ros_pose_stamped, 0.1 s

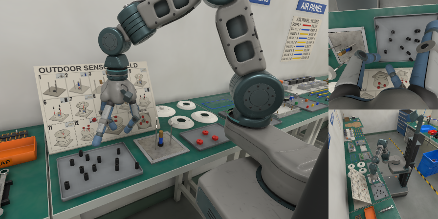R 422 322 107, 0 -1 -100, 62 79 -1, 26, tips 0 -23 158, 124 0 138, 0 22 157, -124 0 138. Base. Camera -136 396 411, 85 -34 -40, -35 -94 5
pose: {position: {x: 0.4221, y: 0.3220, z: 0.1069}, orientation: {x: -0.327, y: -0.945, z: 0.003, w: 0.001}}
gripper: {position: 0.0265}
thumb: {thumb_x: 0.0000, thumb_y: -0.0230, thumb_z: 0.1577}
index: {index_x: 0.1240, index_y: 0.0000, index_z: 0.1382}
middle: {middle_x: 0.0000, middle_y: 0.0225, middle_z: 0.1573}
ring: {ring_x: -0.1236, ring_y: 0.0000, ring_z: 0.1380}
base: {forward: 0.0000, left: 0.0000, turn_left: 0.000}

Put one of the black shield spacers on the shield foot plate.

pose: {position: {x: 0.4216, y: 0.3320, z: 0.0683}, orientation: {x: -0.323, y: -0.946, z: 0.001, w: 0.000}}
gripper: {position: 0.0270}
thumb: {thumb_x: 0.0000, thumb_y: -0.0226, thumb_z: 0.1568}
index: {index_x: 0.1232, index_y: 0.0000, index_z: 0.1389}
middle: {middle_x: 0.0000, middle_y: 0.0231, middle_z: 0.1575}
ring: {ring_x: -0.1233, ring_y: 0.0000, ring_z: 0.1385}
